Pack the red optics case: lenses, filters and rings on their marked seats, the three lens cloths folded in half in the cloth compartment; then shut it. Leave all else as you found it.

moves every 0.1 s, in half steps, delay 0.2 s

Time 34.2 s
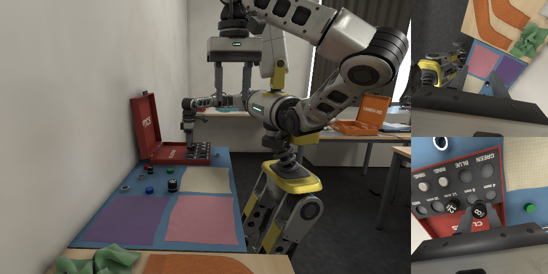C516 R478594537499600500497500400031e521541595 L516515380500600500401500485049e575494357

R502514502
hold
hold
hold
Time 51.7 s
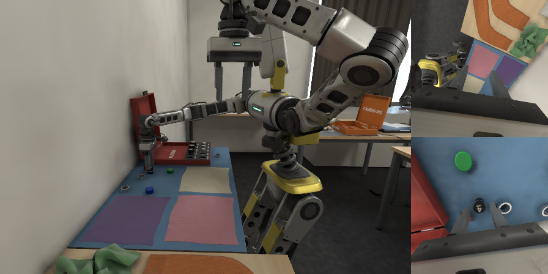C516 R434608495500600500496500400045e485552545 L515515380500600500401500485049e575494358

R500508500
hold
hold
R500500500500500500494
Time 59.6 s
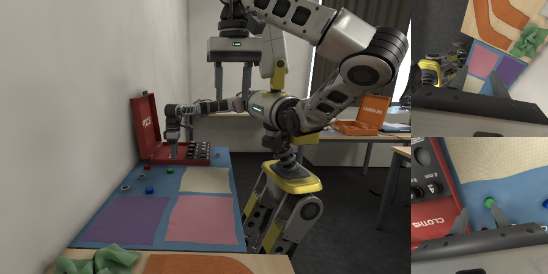C516 R461597501500600501497501400050e494550566 L515515380500600500401500485049e575494358

R492530488
R497522495
R500512500
hold
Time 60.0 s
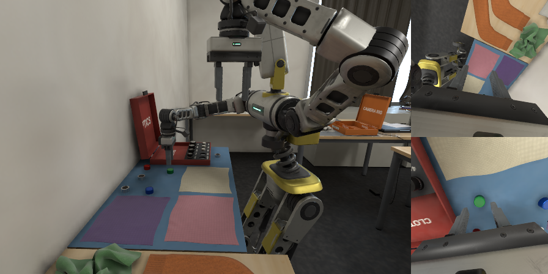C516 R457602496500600501497501400050e490552559 L515515380500600500401500485049e575494358

hold
R500500500
hold
R500508500
R500518500
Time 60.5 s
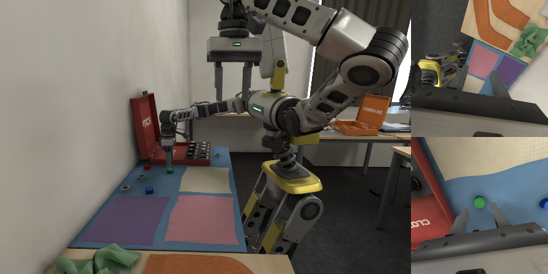C516 R457603496500600500497500400050e491553559 L515515380500600500401500485049e575494358

R500534502
R500546502
R500542502
R500526500
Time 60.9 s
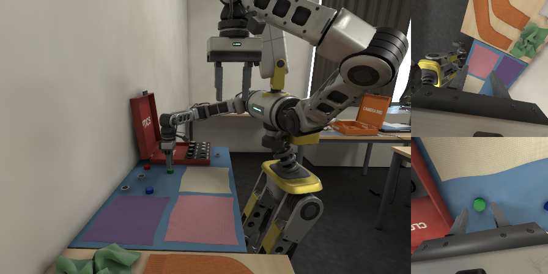C516 R457608496500600500497500400050e491555559 L516515380500600500401500485049e575494358

R500510500
hold
hold
R500500500500500500494
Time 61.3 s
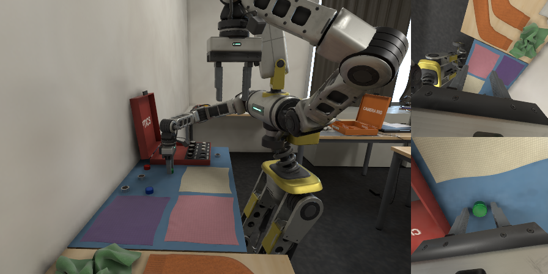C516 R457613496500600500497500400050e492557559 L516515380500600500401500485049e575494358

hold
R500500500500500500494
hold
R500500500500500500494
hold
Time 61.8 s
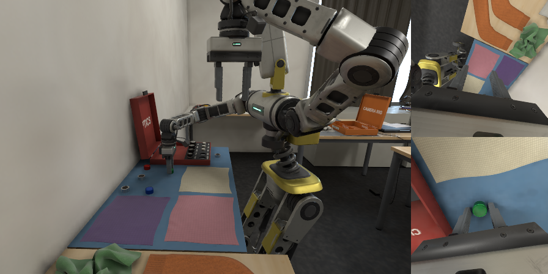C516 R457613496500600501497500400040e492557559 L516515380500600500401500485049e575494358

R500500500500500500494
hold
R500500500500500500494
hold
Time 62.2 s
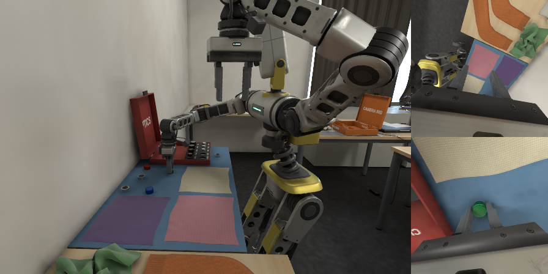C516 R457613496500600500497500400031e492557559 L516515380500600500401500485049e575494358

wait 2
R500492500
R500480500
R500462500
R502448502
R513444506
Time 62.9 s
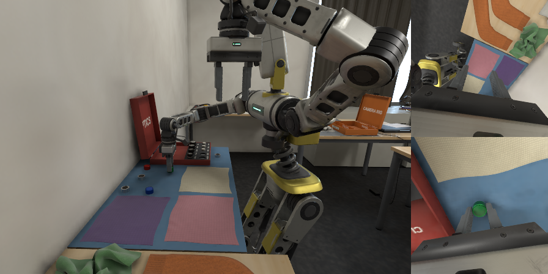C516 R457610496500600500497500400031e492556559 L515515380500600500401500485049e575494358

R528452511
R549470519
R568488526
R578498532
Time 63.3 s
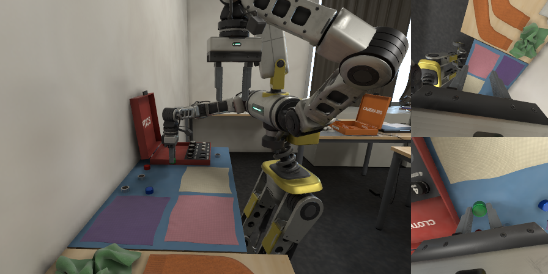C516 R462599498499600500497500400031e492552562 L515515380500600500401500485049e575494358

R576498532
R576496530
R576496532
R566498538
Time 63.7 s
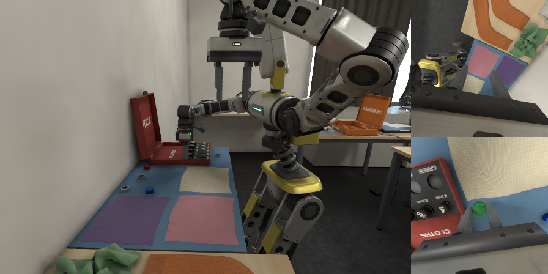C516 R478598504499600500497500400031e497552571 L516515380500600500401500485049e575494358

R557498547
R540500560
R526500572
R517506566
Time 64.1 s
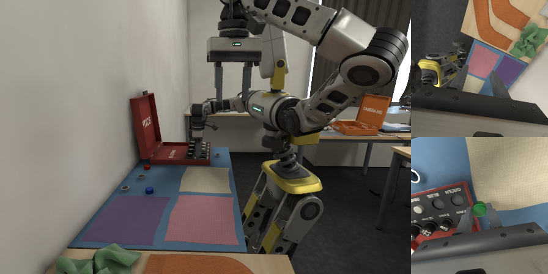C516 R491598513499600500497500400031e505550581 L515515380500600500401500485049e575494358

R511510551
R505516527
R502518511
hold
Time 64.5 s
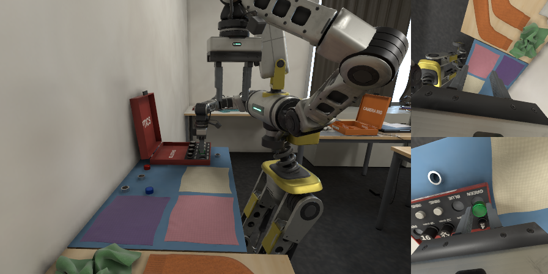C516 R495599525500600500497500400031e518546592 L516515380500600500401500485049e575494358

hold
hold
R500502498
R500506498
R502510500
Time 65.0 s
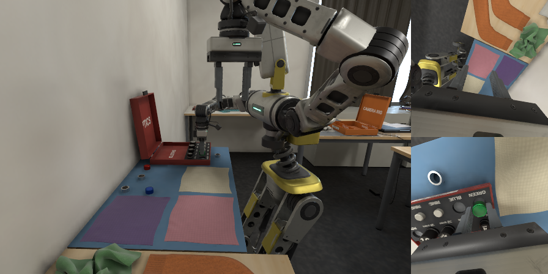C516 R495601526500600501497501400031e520546593 L516515380500600500401500485049e575494358

R504512501
R502516500
R502518500
R500516500
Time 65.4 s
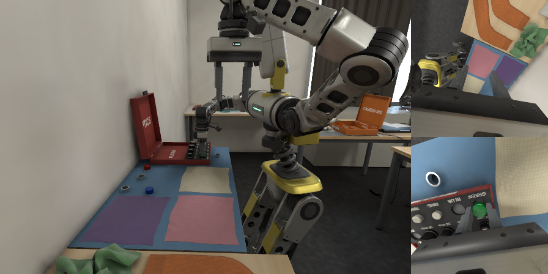C516 R495603526500600501497501400031e520547593 L516515380500600500401500485049e575494358

R500514500
R500512500
R502508500
hold
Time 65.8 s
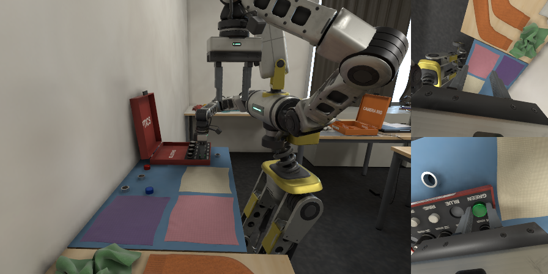C516 R495607526499600501497501400031e520548593 L515515380500600500401500485049e575494358

hold
R502500500500500500510
R502500500500500500506
R500500500
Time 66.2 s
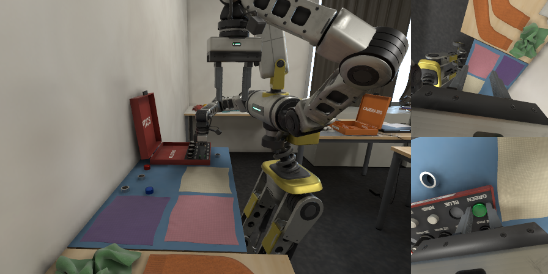C516 R495607526500600501497501400033e520548593 L515515380500600500401500485049e575494358

hold
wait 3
R500494500
R500484500
R500470500e499484504
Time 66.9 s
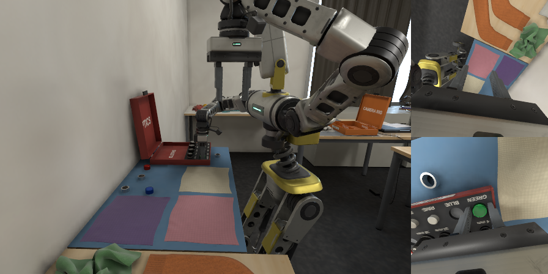C516 R495607526500600501497501400037e520548593 L515515380500600500401500485049e575494358

R500460500
R500466500
R500478500
R498490500
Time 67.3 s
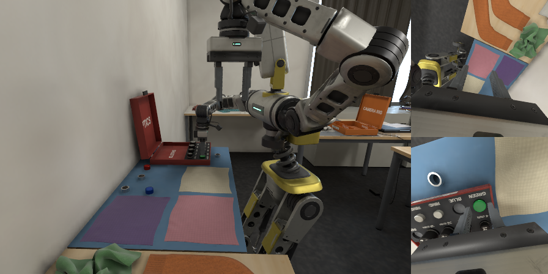C516 R495601526499600500497500400037e520545593 L516515380500600500401500485049e575494357

hold
R500500500
hold
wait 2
R497498491500500500509
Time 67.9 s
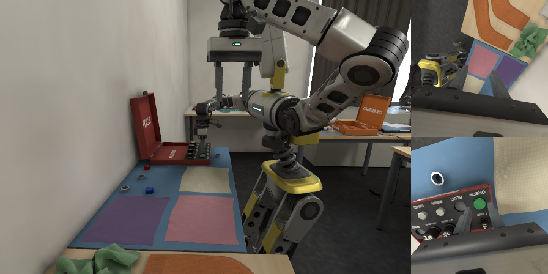C516 R495599526499600500497500400037e520545593 L516515380500600500401500485049e575494357

R494498479
R487494459
R482492442
R477492427
R470494419
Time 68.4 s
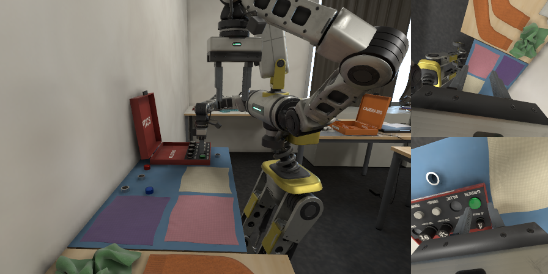C516 R494598521500600500497500400037e515546590 L516515380500600500401500485049e575494357

R460496420
R449498424
R444498427
R442500427
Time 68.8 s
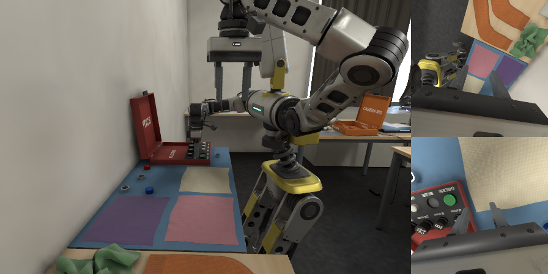C516 R487597505500600501497501400046e500551575 L515515380500600500401500485049e575494357

R444500427
R444500427
R442500429
R442500429
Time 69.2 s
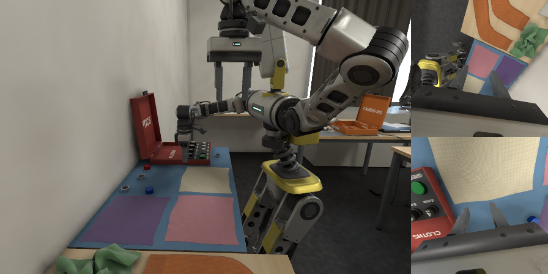C516 R475596489500600501497501400046e490553558 L515515380500600500401500485049e575494357

R442500427
R442500427
R442500427
R442500429
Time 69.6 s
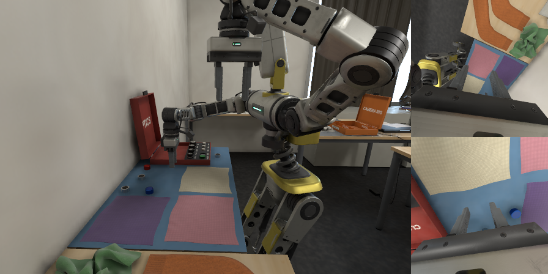C516 R463597474500600501497501400046e485551541 L515515380500600500401500485049e575494357

R440500426
R443502431
R457514448
R471528466
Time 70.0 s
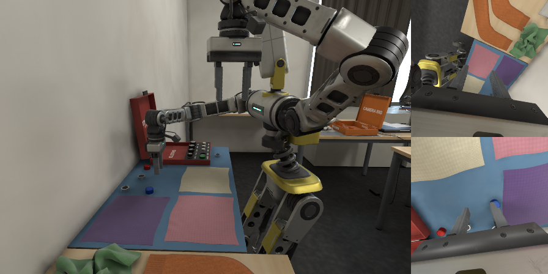C516 R450597458500600501497501400046e483548521 L515515380500600500401500485049e575494357

R484530485
R493524495
R498514500
hold
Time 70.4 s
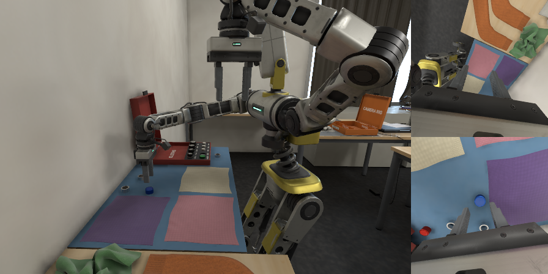C516 R444601450500600501497501400046e486547508 L515515380500600500401500485049e575494357

hold
hold
R500508500
R500518500
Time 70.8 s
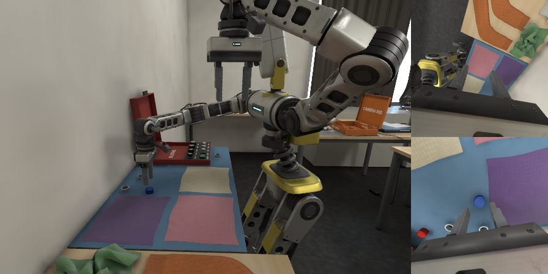C516 R444603450500600500497500400046e486548508 L515515380500600500401500485049e575494357

R500536500
R500546500
R502540500
R502524500
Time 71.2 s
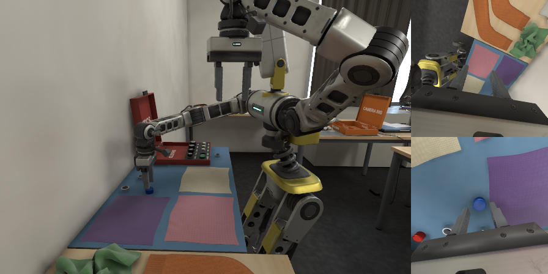C516 R443608450500600500497500400046e487550508 L516515380500600500401500485049e575494357

R500512500
hold
hold
hold
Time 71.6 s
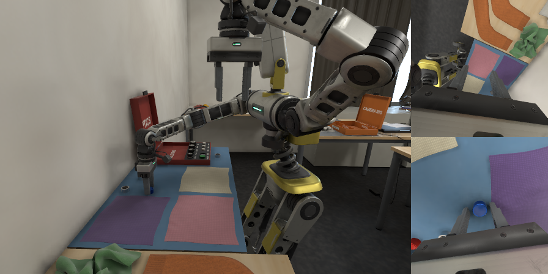C516 R444613450500600500497500400046e487552507 L516515380500600500401500485049e575494357

R500498500500500500494
hold
R500500500500500500494
hold
R500500500500500500494
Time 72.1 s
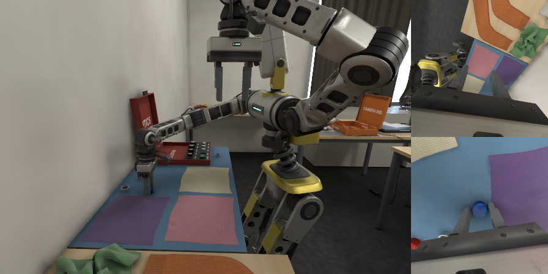C516 R444613450500600500497500400036e487552507 L516515380500600500401500485049e575494357

hold
R500500500500500500494
hold
hold
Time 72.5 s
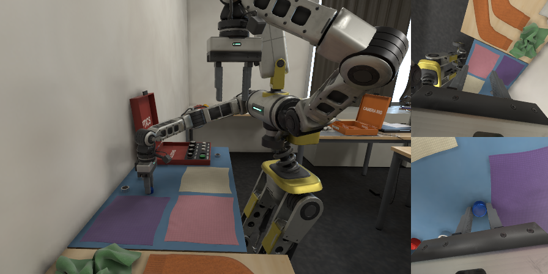C516 R444613450500600500497500400031e487552507 L515515380500600500401500485049e575494357

hold
R500490500
R500478500
R500458500
R502444502
R513444517
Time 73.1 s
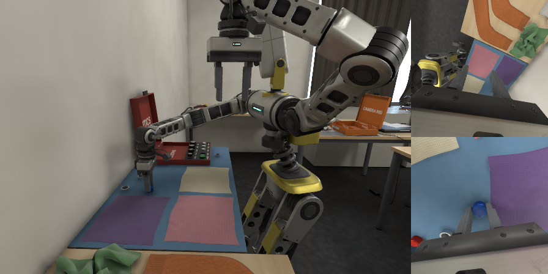C516 R444610450500600500497500400031e487551508 L515515380500600500401500485049e575494357

R526456535
R539476554
R551490566
R556498571
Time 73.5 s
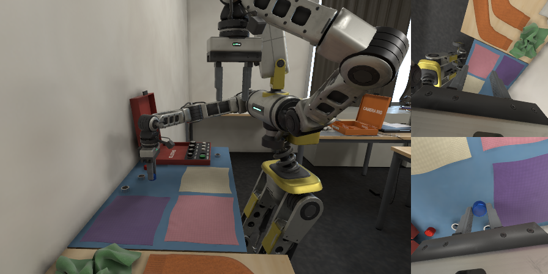C516 R447599455499600500497500400031e484547515 L515515380500600500401500485049e575494357

R556500571
R556500573
R556500573
R556498571
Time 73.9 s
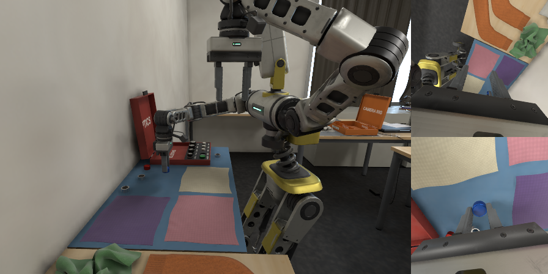C516 R459598470499600500497500400031e484550535 L515515380500600500401500485049e575494357

R556500571
R556500571
R556498571
R556498571
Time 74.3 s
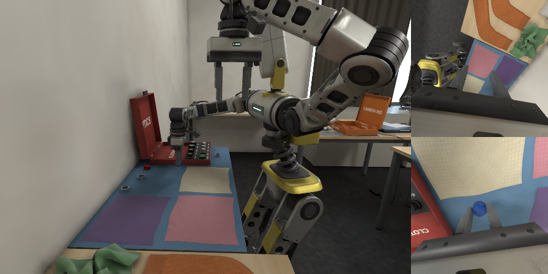C516 R471598485499600500497500400031e488551553 L515515380500600500401500485049e575494357

R554498573
R554498573
R556500571
R552500572
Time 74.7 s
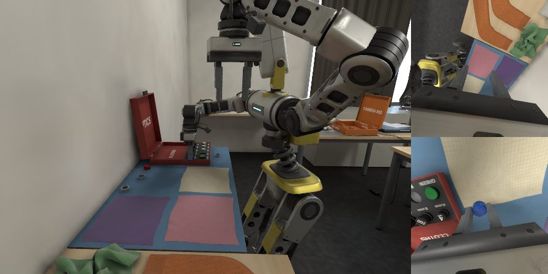C516 R483597500499600500497500400031e495551569 L515515380500600500401500485049e575494357

R543498575
R528498580
R515500586
R508502589
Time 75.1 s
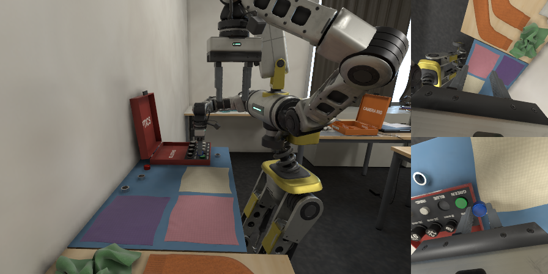C516 R493597516499600500497500400031e508548584 L515515380500600500401500485049e575494357

R505502586
R503506572
R502512555
R501518531
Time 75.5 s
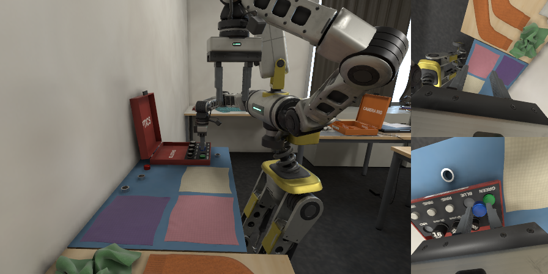C516 R495597534499600500497500400031e527541597 L516515380500600500401500485049e575494357

R500520510
R500514500
hold
hold
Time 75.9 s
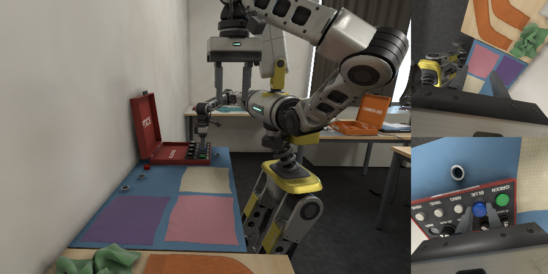C516 R495601540500600501497500400031e534538600 L515515380500600500401500485049e575494357

hold
R500502500
R500506500
R500514500
R500520500
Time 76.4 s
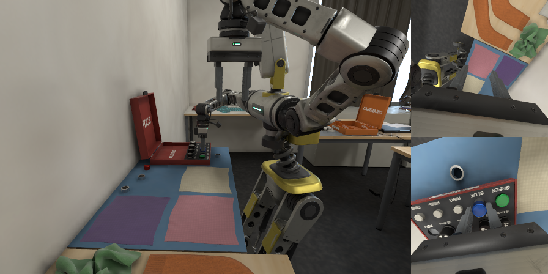C516 R496602540500600501497501400031e534538600 L515515380500600500401500485049e575494357

R500522500
R500520500
R500514500
R500510498
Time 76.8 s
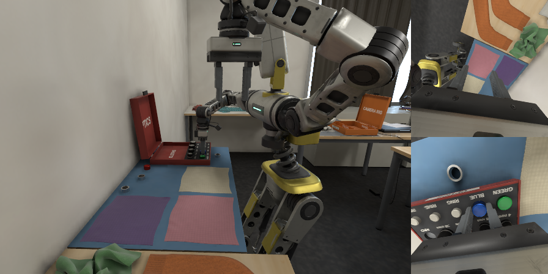C516 R495606540500600501497501400031e534539600 L515515380500600500401500485049e575494357

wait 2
R502500500
hold
R502500500498500500510
R502500500500500500506
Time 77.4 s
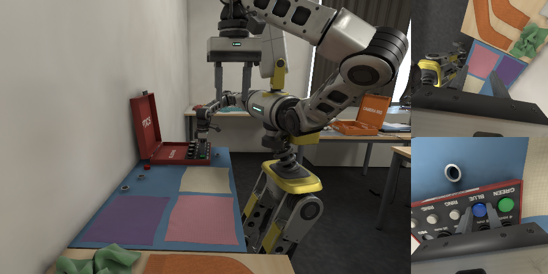C516 R495607540499600501497501400031e533540600 L515515380500600500401500485049e575494357

hold
hold
hold
hold
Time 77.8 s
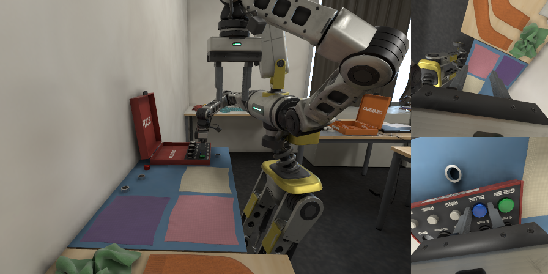C516 R496607540499600501497500400037e533540600 L516515380500600500401500485049e575494357

R498492500
R500482500
R500464500
R500452500
R500458500
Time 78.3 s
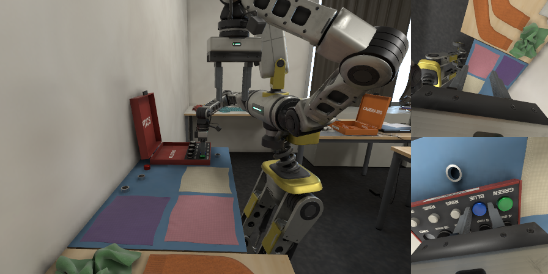C516 R496606540499600501497501400037e534539600 L515515380500600500401500485049e575494357

R500474500
R500488500
hold
hold
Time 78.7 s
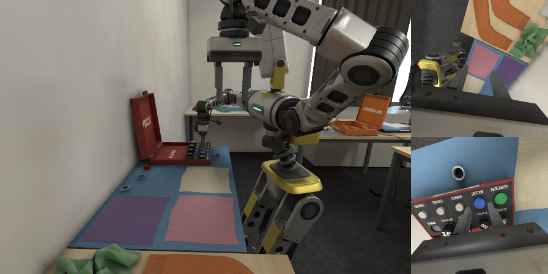C516 R496597540499600501497500400037e535538600 L516515380500600500401500485049e575494357

hold
R493500493500504500511
R487498481500508502500
R476496465501514504500
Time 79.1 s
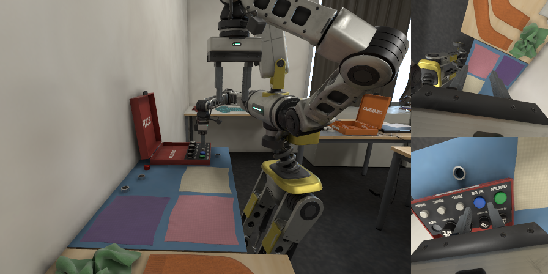C516 R496597540499600501497501400037e535537600 L516515380500600500401500485049e575494357

R464494451501520506500
R456494439501524508500
R449492432502526511500
R448492428502528511500
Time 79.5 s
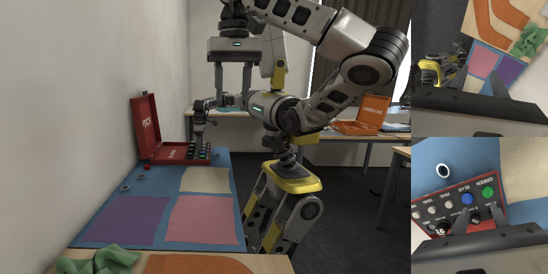C516 R489596531496600501485501401048e525542597 L516515380500600500401500485049e575494357

R446492429502530511500e421518433
R438496440503528509500
R429500453504528509500
R424504462504528509500
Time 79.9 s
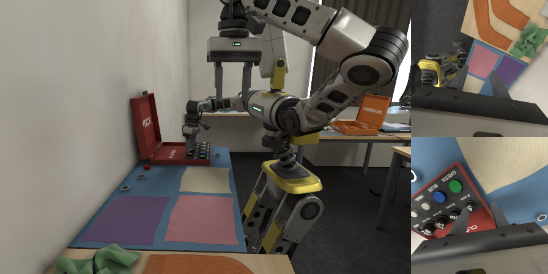C516 R478594517489599505464501407048e508548584 L515515380500600500401500485049e575494357

R417504467504528509500
R416504471504526509500
R416506471504526509500
R416506471504528509500
